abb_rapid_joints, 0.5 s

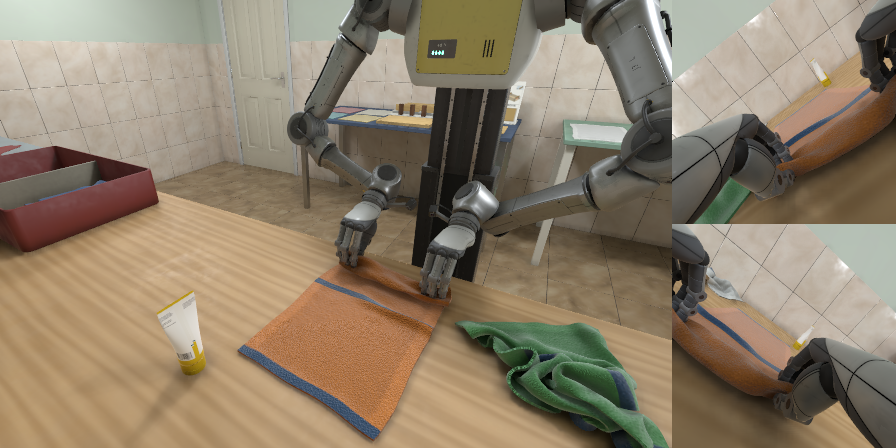R joints 12 34 -81 102 -46 -76 105, 430 -119 24, 39 -4 -92, 91 -8 40, 4, tips 17 43 132, 25 62 135, 7 63 135, -11 60 132. L joints 45 31 -120 102 -30 -89 131, 446 74 23, 42 -4 -91, -91 8 -42, 4, tips 17 -42 132, 25 -62 135, 6 -64 135, -12 -59 132. Torso joints 874. Base. Camera 1045 192 473, -77 -45 -45, -50 86 -1
T_ROB_R: MoveAbsJ [11.5,34.4,-81.3,102.0,-46.4,-76.0,105.5], vmax, fine, tool0;
T_ROB_R: g_MoveTo 3.9;
T_ROB_R: Set_thumb [17.4,42.6,132.1];
T_ROB_R: Set_index [24.5,62.2,135.0];
T_ROB_R: Set_middle [6.9,63.2,134.7];
T_ROB_R: Set_ring [-10.9,59.7,131.9];
T_ROB_L: MoveAbsJ [44.5,30.9,-120.3,101.8,-29.6,-88.6,130.9], vmax, fine, tool0;
T_ROB_L: g_MoveTo 4.3;
T_ROB_L: Set_thumb [17.4,-42.4,132.2];
T_ROB_L: Set_index [24.8,-62.4,134.9];
T_ROB_L: Set_middle [6.2,-63.5,135.3];
T_ROB_L: Set_ring [-11.8,-59.0,131.7];
Set_torso [873.5];
Set_base [0.0,0.0,0.0];

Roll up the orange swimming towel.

T_ROB_R: MoveAbsJ [11.3,34.4,-81.4,101.0,-47.9,-75.6,106.8], vmax, fine, tool0;
T_ROB_R: g_MoveTo 5.5;
T_ROB_R: Set_thumb [16.9,38.9,133.5];
T_ROB_R: Set_index [24.5,59.4,134.2];
T_ROB_R: Set_middle [5.9,61.1,134.5];
T_ROB_R: Set_ring [-10.9,56.7,131.1];
T_ROB_L: MoveAbsJ [44.5,30.8,-120.3,101.7,-29.5,-88.5,130.9], vmax, fine, tool0;
T_ROB_L: g_MoveTo 6.9;
T_ROB_L: Set_thumb [16.8,-38.5,133.4];
T_ROB_L: Set_index [24.8,-60.8,135.0];
T_ROB_L: Set_middle [6.1,-61.6,134.7];
T_ROB_L: Set_ring [-11.8,-57.8,131.7];
